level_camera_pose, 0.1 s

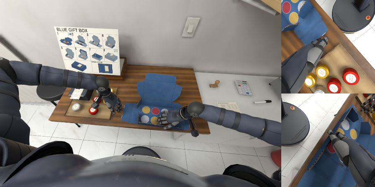R 213 663 209, 30 95 6, -95 30 9, 30, tips 57 103 74, 27 144 97, 5 153 102, -18 145 97, -40 122 85. L -226 613 303, -61 79 9, -78 -62 12, 29, tips 55 -104 75, 27 -144 97, 5 -153 102, -18 -145 98, -40 -124 84. Base. Head 7 57. Camera 1545, 0 84 54, 100 0 0
R553666302530595506405530509030t500500500i500500500m500500500r500500500l500500500 L443653326439579509422438512029t500500500i500500500m500500500r500500500l500500500 B500500500 E500500

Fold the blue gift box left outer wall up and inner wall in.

R555668302536593504407536508015t498500501i500500499m505482516 L445657325439579509422439511029t501501501i500501500
